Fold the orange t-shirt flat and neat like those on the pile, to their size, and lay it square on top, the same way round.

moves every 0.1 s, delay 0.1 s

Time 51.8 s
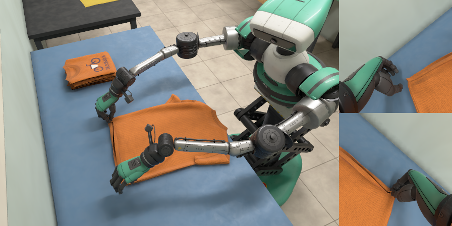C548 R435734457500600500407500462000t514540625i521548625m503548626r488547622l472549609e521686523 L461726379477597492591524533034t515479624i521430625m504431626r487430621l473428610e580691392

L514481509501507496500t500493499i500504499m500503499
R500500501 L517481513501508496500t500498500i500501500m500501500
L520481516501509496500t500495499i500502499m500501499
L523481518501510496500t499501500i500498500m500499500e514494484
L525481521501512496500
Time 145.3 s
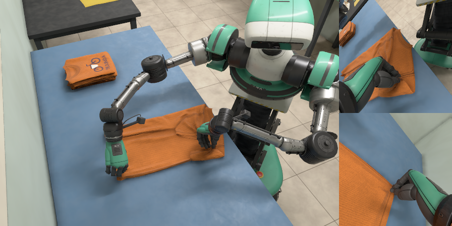C548 R456732392485599498530503405000t514551622i522546624m504547625r487547621l472549610e485693492 L543732423509598480538478410000t515459625i522448626m504451626r488453622l472451609e624700392

R498496504495500497500 L497492507503497502500
R499497504493500497500 L497494507503496502500
R499498503493500497500t501493503i499504501m500504500r500504500l501504500 L497495508502497502500
R499499503494500497500t501492502i500504501 L498496507502498501500
R500500502496500498500t500493501i500503501 L498497505501498501500
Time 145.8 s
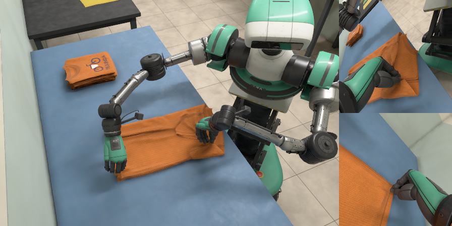C548 R455730394490599488530491405000t514550622i522548625m504547625r487548621l472550610e484695497 L541728427506599486544485412000t515459625i522448626m504451626r488453622l472451609e624700393

Rt501502498i500496499m500500499
Rt501507496i500493498m500499499
Rt500500499i500498499m499501501
Rt499494501i500502501m499502502
hold
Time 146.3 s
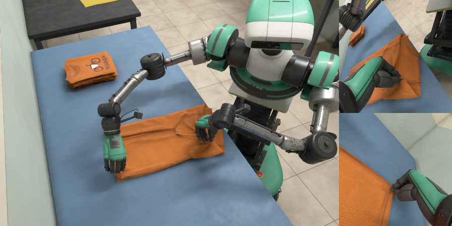C548 R455730394492598484530488405000t514550621i523549625m503549624r487551621l473553610e483696499 L540727428505599487546486412000t515459625i522448626m504451626r488453622l472451609e624700393

Rt499496500i501501500
Ri501501500 L501500500
R501500500
Rt498497500
hold
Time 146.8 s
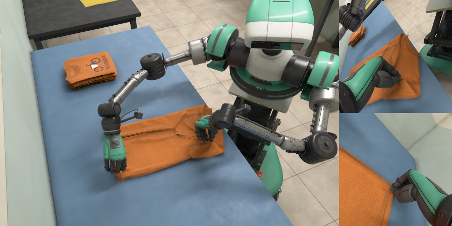C548 R456730394492598484530488405000t514548620i524550625m503548625r487551621l473553610e483696499 L540728428505599487546486412000t515459625i522448626m504451626r488453622l472451609e624700393

Rt498497501i500501501
Rt498497501i501501501m499503502
R500500500t498494502i500503501m499505502r500502500l499502500
R501500499501500499500t498486502i501509502m499512502r500509501l500506500
R502500497503500499500t498480502i501515502m499515501r500514500l499511500
R502499496504500499500t500483501i500516501m499514500r501510499l500511500
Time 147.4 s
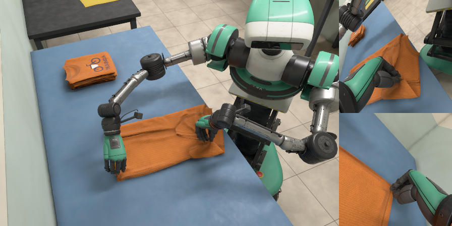C548 R456730394492599485530488405000t512541621i524553627m502554627r487554622l472555610e484696498 L540728428505599487546486412000t515459625i522448626m504451626r488453622l472451609e624700393

R502499496505500499500t501490501i500511500m501509499r500509500
R502500496505500499500i499508499r500505500l500507500
R503500496505500499500t501499501i498502498m502501499
R503500496505500499500t501500501
R502500497504500500500t501501501i498498499
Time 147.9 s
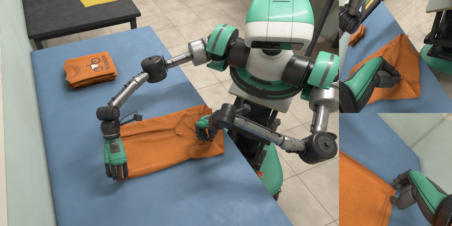C548 R457731392494600493530495405029t513525623i524570628m502568626r487567621l472568610e485694492 L540728428505599487546486412000t515459625i522448626m504451626r488453622l472451609e624700393

R501500498503500500500
R501499499t501501500
hold
Rt501501500i499500499
hold
